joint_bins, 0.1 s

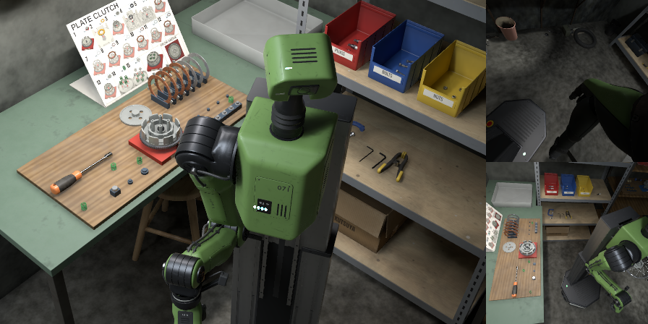R joints -18 -7 142 -113 -10, 253 -120 945, -45 1 -90, 88 16 -44, 72, tips 15 -12 123, 15 106 124, 6 44 74, -10 40 66. Torso joints 822. Base. Camera 1068 171 2317, -70 -18 -69, -28 96 4

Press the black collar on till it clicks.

129 128 127 128 128 190 128 128 128 128 128 128 128 128 128 128 128 128 128 109 128 128
